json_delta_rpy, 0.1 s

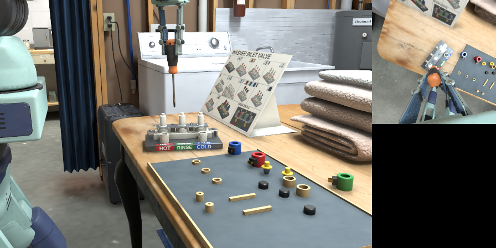R 447 306 1056, 2 -1 -100, 67 -74 2, 32. Camera 160 -765 1112, 28 93 -25, 96 -29 0

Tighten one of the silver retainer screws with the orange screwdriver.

{"arm": {"position": {"x": 0.4, "y": 0.0, "z": -8.4}, "grip": 0.00}}
